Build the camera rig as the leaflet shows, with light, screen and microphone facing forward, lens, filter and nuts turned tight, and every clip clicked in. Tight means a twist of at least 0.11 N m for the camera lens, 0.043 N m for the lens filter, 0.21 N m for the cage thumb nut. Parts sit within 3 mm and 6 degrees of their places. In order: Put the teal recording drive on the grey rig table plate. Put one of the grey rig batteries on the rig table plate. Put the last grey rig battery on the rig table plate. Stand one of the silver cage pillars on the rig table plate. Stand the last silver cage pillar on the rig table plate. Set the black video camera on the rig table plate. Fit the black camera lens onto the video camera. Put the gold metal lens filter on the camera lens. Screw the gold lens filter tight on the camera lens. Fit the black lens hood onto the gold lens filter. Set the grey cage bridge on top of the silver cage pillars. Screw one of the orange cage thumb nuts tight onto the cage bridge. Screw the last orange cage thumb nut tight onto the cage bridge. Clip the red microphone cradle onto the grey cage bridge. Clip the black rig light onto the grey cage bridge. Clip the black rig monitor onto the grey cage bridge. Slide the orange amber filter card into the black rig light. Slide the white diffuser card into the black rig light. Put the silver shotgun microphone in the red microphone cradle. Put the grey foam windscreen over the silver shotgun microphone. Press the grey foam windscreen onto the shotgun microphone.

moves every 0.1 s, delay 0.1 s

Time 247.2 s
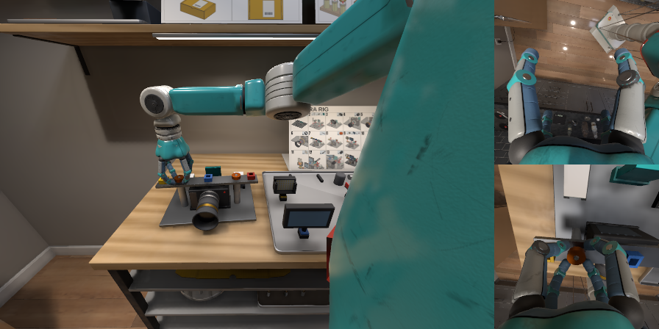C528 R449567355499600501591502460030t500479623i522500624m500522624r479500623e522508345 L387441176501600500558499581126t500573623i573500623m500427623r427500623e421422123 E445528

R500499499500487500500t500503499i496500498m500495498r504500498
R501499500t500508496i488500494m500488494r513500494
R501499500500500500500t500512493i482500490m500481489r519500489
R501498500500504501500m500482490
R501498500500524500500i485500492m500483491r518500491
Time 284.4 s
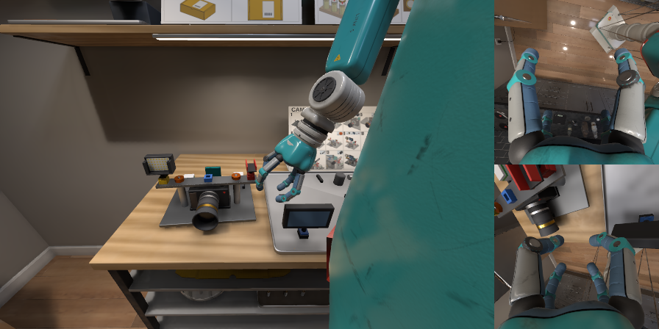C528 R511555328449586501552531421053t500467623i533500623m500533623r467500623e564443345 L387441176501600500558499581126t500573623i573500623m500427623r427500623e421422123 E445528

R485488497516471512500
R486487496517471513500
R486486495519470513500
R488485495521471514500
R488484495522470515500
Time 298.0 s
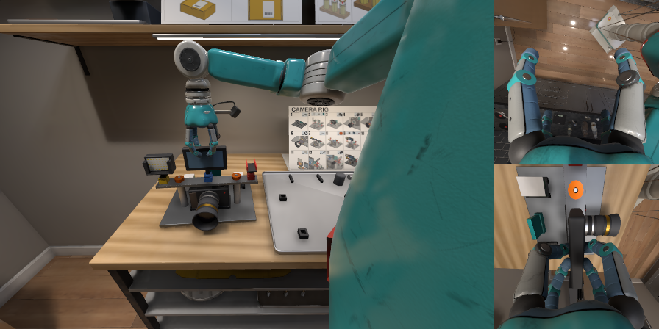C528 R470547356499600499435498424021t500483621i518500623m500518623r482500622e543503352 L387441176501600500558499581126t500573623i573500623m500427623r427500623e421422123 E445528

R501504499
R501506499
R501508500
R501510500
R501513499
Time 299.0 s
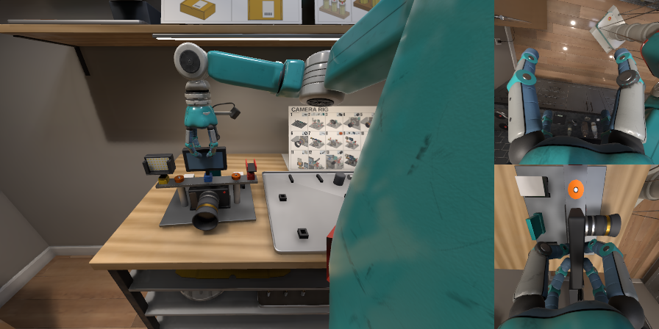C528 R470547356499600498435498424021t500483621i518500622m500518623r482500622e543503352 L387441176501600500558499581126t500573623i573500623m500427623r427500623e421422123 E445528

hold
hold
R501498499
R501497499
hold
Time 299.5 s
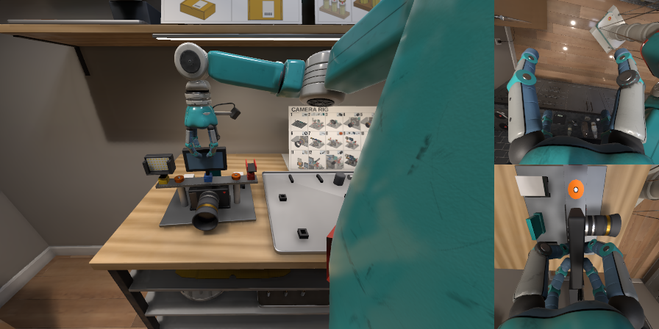C528 R470547356498600498435498424021t500483621i518500622m500518623r482500622e543503352 L387441176501600500558499581126t500573623i573500623m500427623r427500623e421422123 E445528

hold
R501497499500500500500t500521486i468500477m500468477r531500477
Rt500508496i488500494m500488494r512500494
Rt500499500i501500500m500501500r499500500
Rt500498500i502500500m500502500r498500500
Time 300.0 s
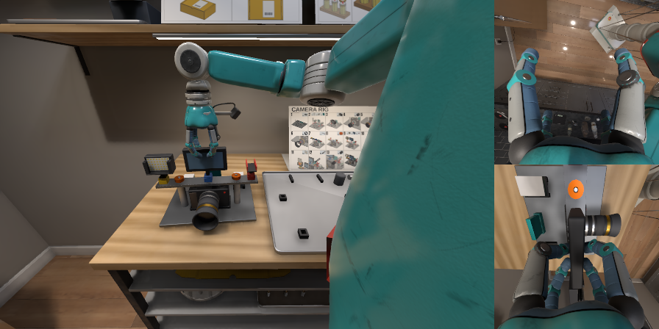C528 R470547356499600498435498424023t500482622i519500622m500519623r482500622e543503352 L387441176501600500558499581126t500573623i573500623m500427623r427500623e421422123 E445528

Rt500497500i503500500m500503500r497500500
Rt500497500i503500500m500503500r496500500
Rt500491501i509500500m500509500r490500500
Rt500489501i509500500r490500500
Rt500493501i506500500r494500500
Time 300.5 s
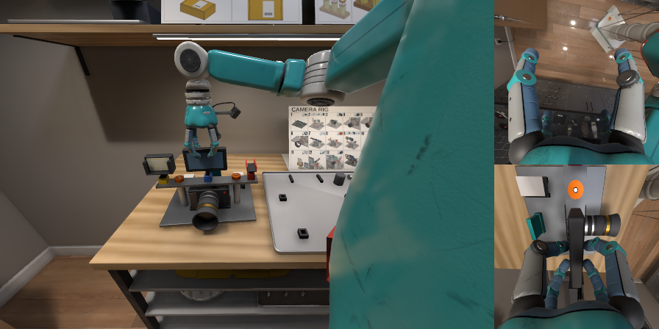C528 R470547356499600498435498424037t500474623i525500623m500525623r474500623e543503352 L387441176501600500558499581126t500573623i573500623m500427623r427500623e421422123 E445528

Rt500498500
R501497500m500501500
R501489500t500501500
R501478500
R505468500498501502500e505479507
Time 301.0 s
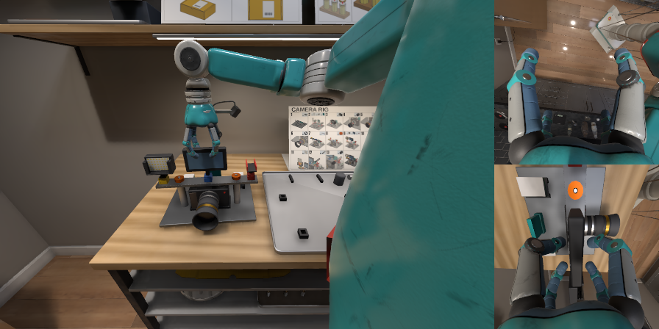C528 R470544356498600498435498424046t500470623i529500623m500530623r470500623e542501352 L387441176501600500558499581126t500573623i573500623m500427623r427500623e421422123 E445528

R512462501495502503500e515473509
R530462505492504506500
R549468508490505508500t500504500i497500500m500496500r503500500
R559477509491504507500t500512500i489500500m500488500r511500500
R562485508492504505500i489500500
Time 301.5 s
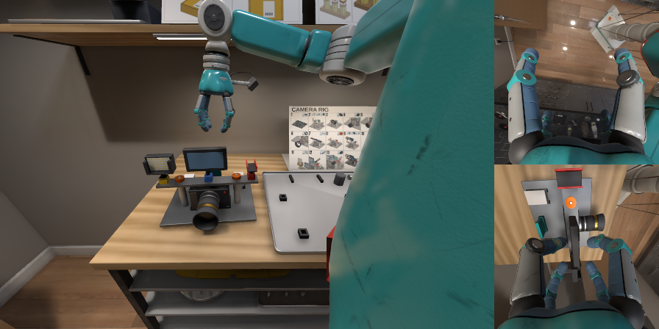C528 R485526358488598487431482430042t500473623i528500623m500528623r472500623e565488354 L387441176501600500558499581126t500573623i573500623m500427623r427500623e421422123 E445528

R556491507494503504500t500504499i495500499m500494498r505500499
R549495506496502503500t500514494i480500491m500479490r520500491
R545498506497501501500t500502499i497500499m500497499r503500499e540465481
R541500505498501501500t500511495i484500493m500485493r515500493e532479482
R539501504498501500500t500495503i506500504m500508504r494500504e528507483
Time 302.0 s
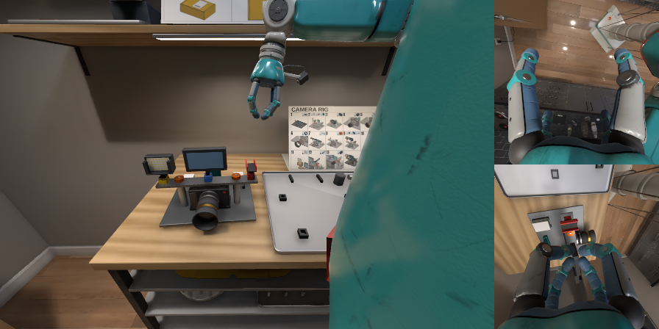C528 R513523362482596480430473434011t500487620i512500619m500511619r488500619e591472344 L387441176501600500558499581126t500573623i573500623m500427623r427500623e421422124 E445528

R546503505t500503499i495500498m500495498r505500498e532524479
R555505507t500493504i509500505m500509505r492500505
R562507507500501499500e535519470
R565509507501501498500i507500503e533517468
R566511507502500497500e530515467
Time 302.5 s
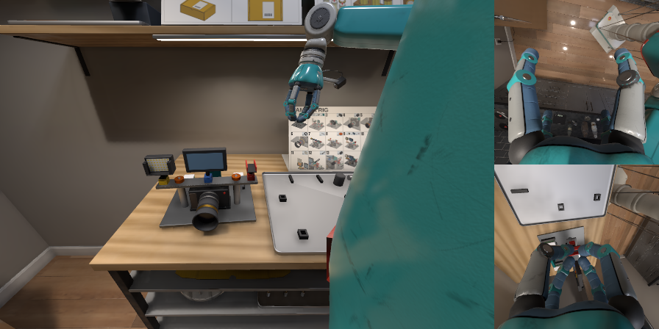C528 R541526365481596479428472436019t500483623i516500623m500515622r484500622e609484330 L387441176501600500558499581126t500573623i573500623m500427623r427500623e421422123 E445528

R565513507503500497500e526512468
R565516506504500496500e524510467
R564517506505499495500
R562520505506499495500
R561522505507498494500e514510472
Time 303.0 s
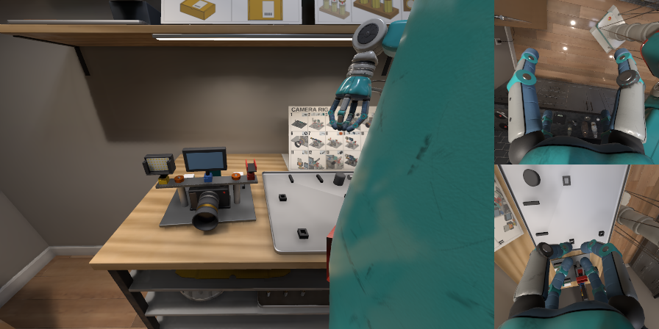C528 R576535369487598486427481434022t500482623i518500623m500517623r483500623e620490313 L387441176501600500558499581126t500573623i573500623m500427623r427500623e421422123 E445528

R560526504507498494500e511512474
R558530504507498494500
R551535503507498494500
R544541503507499494500
R530540502
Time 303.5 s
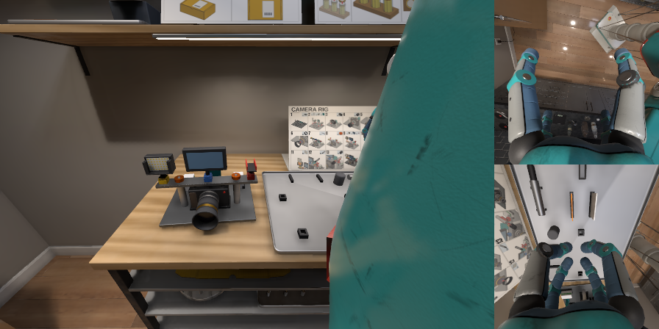C528 R607552371498600498428497430022t500482623i518500623m500517623r483500623e624496301 L387441176501600500558499581126t500573623i573500623m500427623r427500623e421422124 E445528

R514533501
R504521500501499499500
R500508500
R499501500500500500500
R500499500
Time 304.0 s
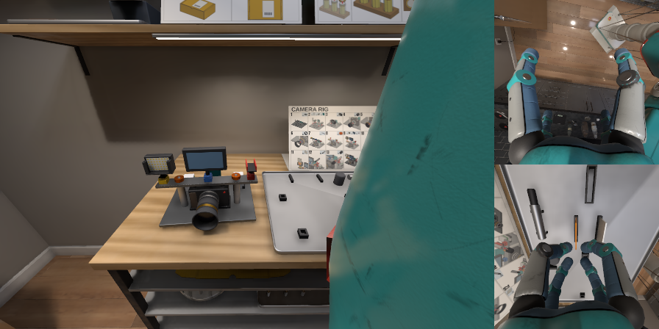C528 R613564371500600501429501430022t500482623i518500623m500517623r483500623e623500300 L387441176501600500558499581126t500573623i573500623m500427623r427500623e421422124 E445528

R500499500t500501500i499500500m500499500r501500500
R500514500
R500534501500501501500
R500539501
R500532501
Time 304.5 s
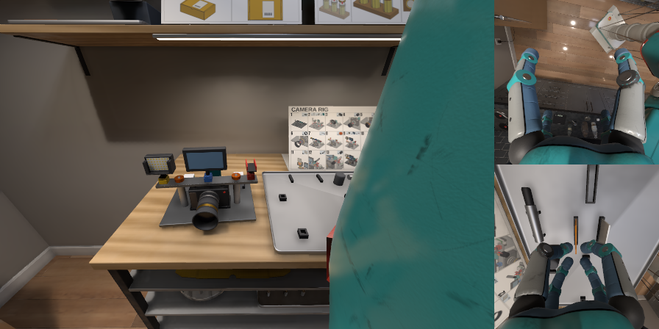C528 R612574371499600500428499430020t500483623i517500623m500517623r484500623e621506301 L387441176501600500558499581126t500573623i573500623m500427623r427500623e421422124 E445528

R500520500
R500510499
hold
hold
R500499500t500502500i499500500m500498500r502500500
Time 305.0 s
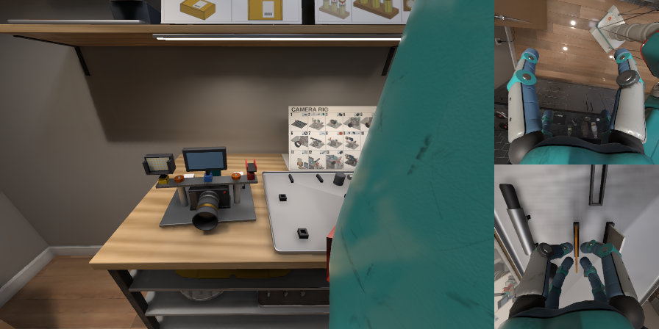C528 R612582371499600500428499430019t500483623i517500623m500516623r484500623e619509302 L387441176501600500558499581126t500573623i573500623m500427623r427500623e421422123 E445528

Rt500506500i496500500m500495500r505500500
Ri495500500r505500500
Rt500506500i495500500m500495500r505500500
Rt500506500i495500500m500495500r506500500
Rt500506500i495500500m500495500r506500500
Rt500501500i495500500m500498500r506500500
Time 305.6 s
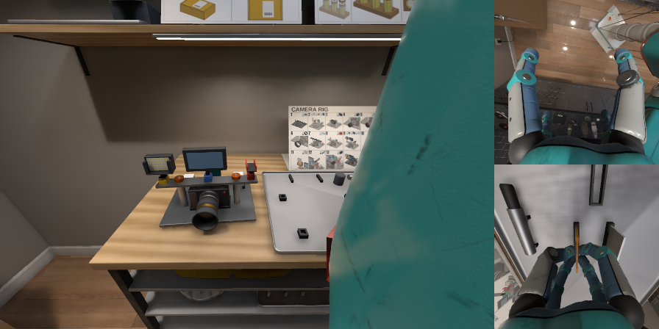C528 R612582371499600500428500430006t500491624i511500624m500511624r490500624e619509302 L387441176501600500558499581126t500573623i573500623m500427623r427500623e421422124 E445528

Rt500507496i491500495m500490495r509500495
Rt500516489i479500485m500477484r521500484
Rt500524482i470500474m500468474r531500473
Rt500524482i470500474m500468473r531500472
Rt500523483i471500476r530500474
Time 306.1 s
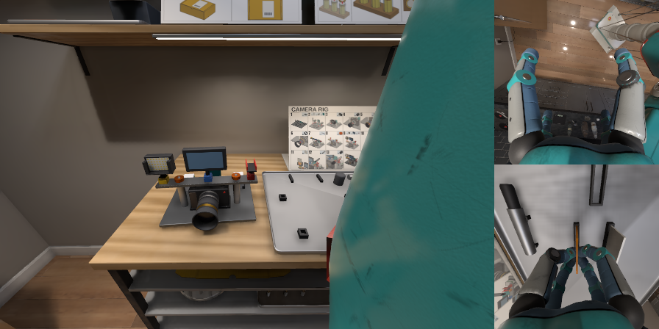C528 R612582371499600500428500430001t500494623i508500622m500508622r493500623e619509302 L387441176501600500558499581126t500573623i573500623m500427623r427500623e421422124 E445528

Rt500522483m500470474
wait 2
R500489500
R499478500
R496468501
R489462502500499502500
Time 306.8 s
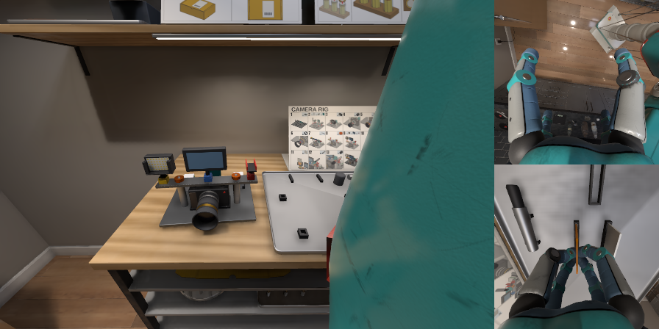C528 R612576372499600500428500430001t500494622i508500622m500508622r493500622e621505301 L387441176501600500558499581126t500573623i573500623m500427623r427500623e421422124 E445528

R474459506500498504500
R458459509499498505500
R448463510498498506500
R444467509498497507500
R442471508498497507500
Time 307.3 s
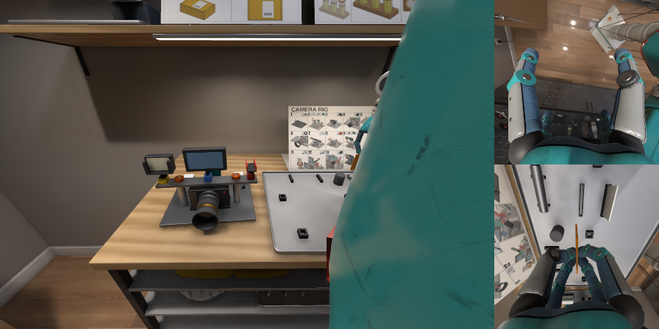C528 R592555375491600499431493428001t500494622i508500622m500508622r493500622e620499309 L387441176501600500558499581126t500573623i573500623m500427623r427500623e421422124 E445528

R440473507499497506500
R440476505499498506500
R439478503499498505500
R438479502499498504500
R438480501499498504500
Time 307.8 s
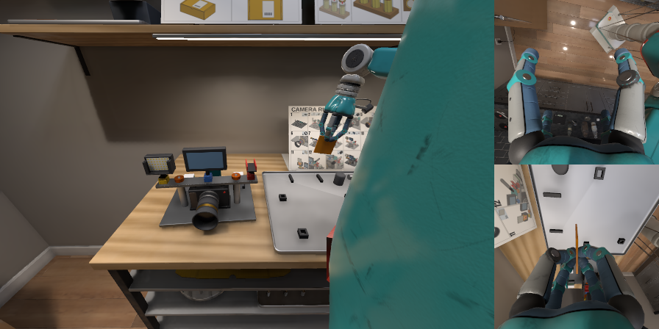C528 R559542379481598496436485425001t500494622i508500622m500508622r493500622e610498324 L387441176501600500558499581126t500573623i573500623m500427623r427500623e421422123 E445528

R438481500499498504500
R438482498500498503500
R439484497500499502500e466496529
R439486495e462498528
R440487493500499501500e459500526
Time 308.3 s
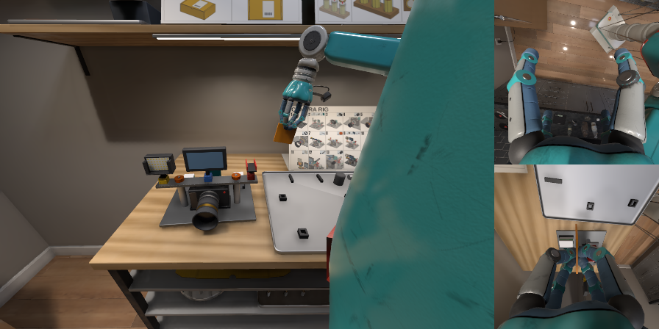C528 R525533378477597495439481423001t500494622i508500622m500508622r493500622e593495341 L387441176501600500558499581126t500573623i573500623m500427623r427500623e421422123 E445528

R440488492e455502524
R441489491501500500500e451505521
R440490489501500499500
R439491487501500498500
R439492485501500498500
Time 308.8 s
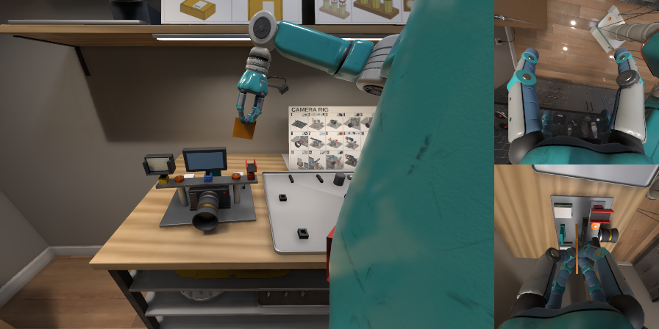C528 R492528373479598495439483422001t500494622i508500622m500508622r493500622e565498352 L387441176501600500558499581126t500573623i573500623m500427623r427500623e421422123 E445528

R439494483501501497500e440497508
R439496480501501496500e438493504
R439497478501501494500e435492498
R439500476501502493500e435487493
R443504474502502493500
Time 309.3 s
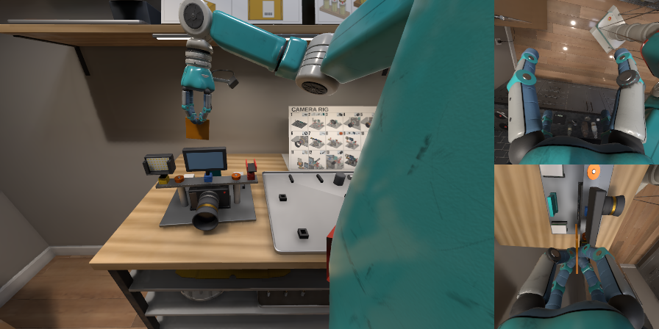C528 R458527363488599496437489423001t500494622i508500622m500508622r493500622e530494353 L387441176501600500558499581126t500573623i573500623m500427623r427500623e421422123 E445528

R450507474502502493500
R463511479502501495500
R478513486501501498500
R491509493
R498503497500500500500
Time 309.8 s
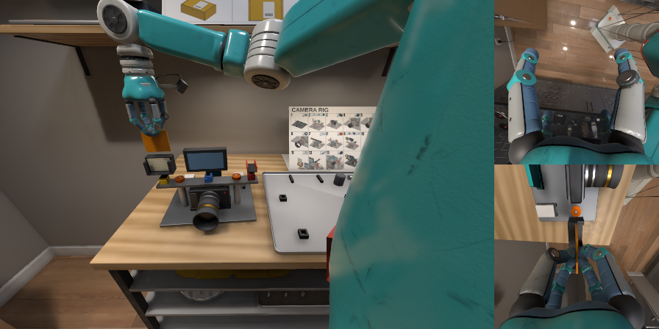C528 R438533353498600499434497425001t500494622i508500622m500508622r493500622e510493345 L387441176501600500558499581126t500573623i573500623m500427623r427500623e421422123 E445528

hold
hold
hold
R501501500
R501503499500499500500
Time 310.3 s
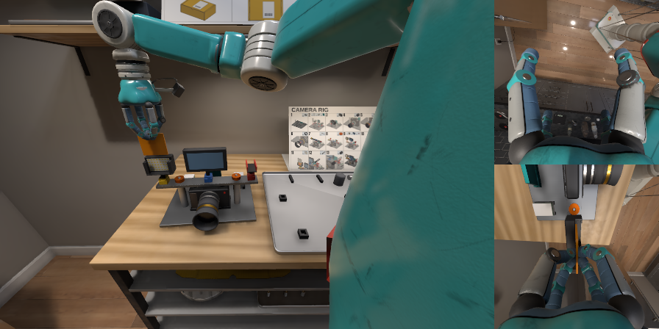C528 R438533352498600499434498425001t500494622i508500622m500508622r493500622e510494345 L387441176501600500558499581126t500573623i573500623m500427623r427500623e421422123 E445528

R501504498
R501503498
R501503499
R501502501
R500503502
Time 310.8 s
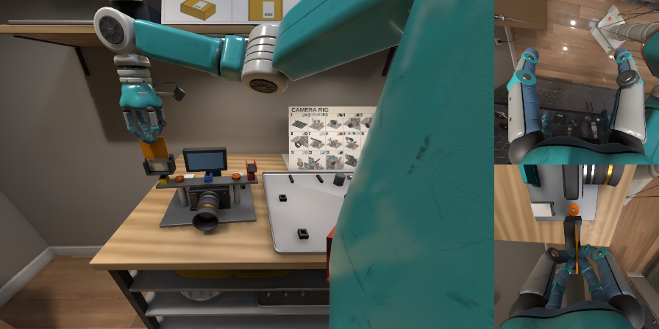C528 R438536352498600499435498424001t500494622i508500622m500508622r493500622e510495345 L387441176501600500558499581126t500573623i573500623m500427623r427500623e421422123 E445528

R500503501
R501503499500500499500
R501504499
R501504500t500522484r531500473
hold
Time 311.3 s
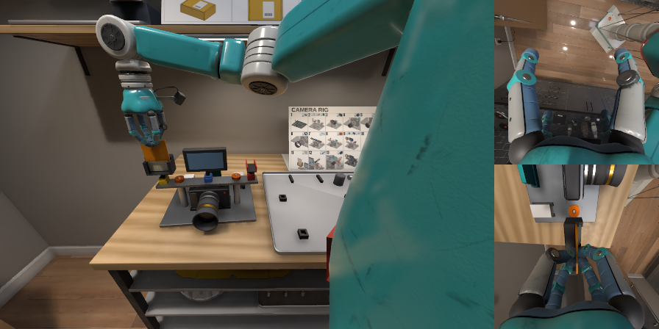C528 R438539352499600499435498424001t500494622i508500622m500508622r493500622e510496344 L387441176501600500558499581126t500573623i573500623m500427623r427500623e421422123 E445528

R501499499
hold
hold
R501505500
R501511500499500501500
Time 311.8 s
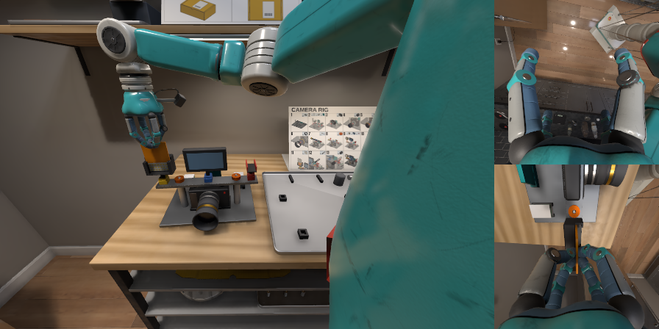C528 R438539352499600499435498424001t500494622i508500622m500508622r493500622e510496344 L387441176501600500558499581126t500573623i573500623m500427623r427500623e421422123 E445528

R501514499
R500513499
R500508499
hold
hold
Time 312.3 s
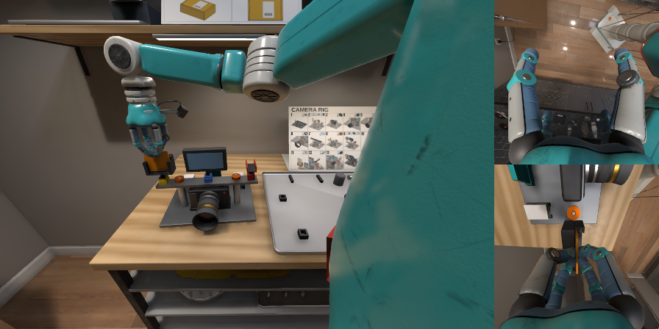C528 R437546352498600498435497424001t500494622i508500622m500508622r493500622e511499343 L387441176501600500558499581126t500573623i573500623m500427623r427500623e421422123 E445528

hold
hold
hold
R501498499
hold
